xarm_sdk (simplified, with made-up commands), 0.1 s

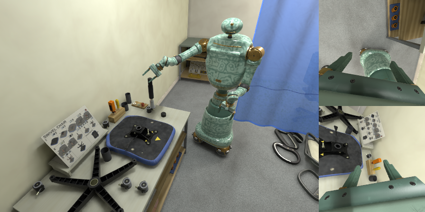R 733 -373 1120, 73 -40 -55, 20 -64 74, 66. L 365 196 778, -1 -15 -99, -8 -98 15, 110. Base. Camera 1630 616 1745, -59 -57 -57, -67 74 -5
right.set_servo_cartesian([732.9, -373.0, 1119.6, 126.7, -23.0, 45.0])
right.set_gripper_position(508)
left.set_servo_cartesian([364.9, 195.8, 778.3, 171.1, -0.2, -4.8])
left.set_gripper_position(850)
base.move(0.0, 0.0, 0.0)

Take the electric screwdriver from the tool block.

right.set_servo_cartesian([733.0, -373.1, 1119.6, 126.7, -23.0, 45.0])
left.set_servo_cartesian([365.0, 195.6, 778.3, 171.1, -0.2, -4.8])
base.move(0.3, -23.8, 1.3)
